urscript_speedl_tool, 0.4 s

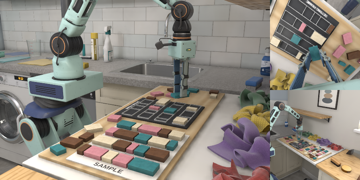R 168 252 931, 1 100 0, -35 0 94, 35. Base. Camera 325, 0 26 96, 100 0 0

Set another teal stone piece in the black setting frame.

speedl(in_tool([0.263, -0.017, -0.001, 0.01, 0.01, -0.94]), a=5)
rq_move(201)
set_base([0.000, 0.000, 0.000])
